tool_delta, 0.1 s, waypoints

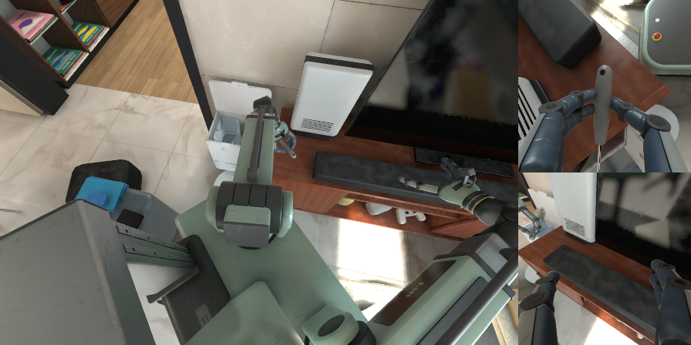R 541 613 290, -18 56 81, 93 -16 32, 126, tips 0 -75 146, 12 74 147, -12 74 147. L 129 799 489, 44 88 -17, -78 28 -56, 17, tips 0 15 144, 12 -18 146, -12 -20 145. Camera 1474, 1 91 42, 100 -1 0

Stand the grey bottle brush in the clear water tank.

R500500500 L473495474520501487486t500476487i500524490m500517494
